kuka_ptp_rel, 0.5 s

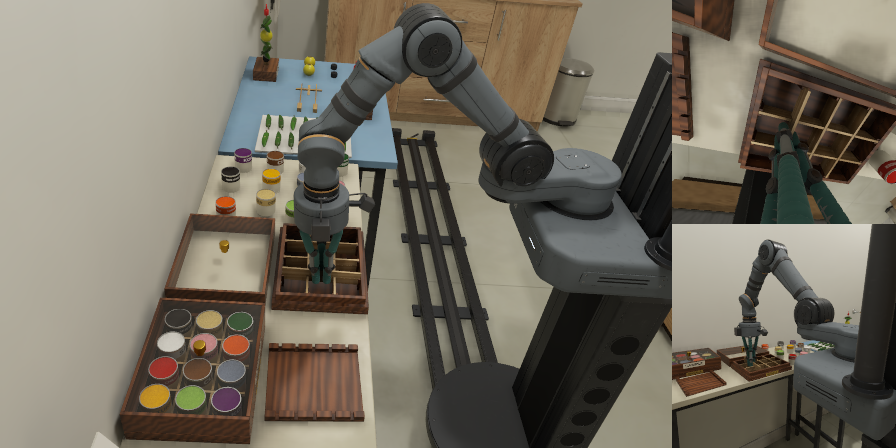R joints -14 5 38 111 -11 41 -62, 546 91 40, -6 -1 -100, 87 -49 -5, 9. Torso joints 732. Base. Camera 568 940 802, -4 -80 -60, -100 -1 7

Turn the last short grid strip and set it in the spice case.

PTP_REL {A1 0.23, A2 -0.19, A3 2.05, A4 -1.62, A5 0.08, A6 0.58, A7 -0.41}
GRIP(0.0)
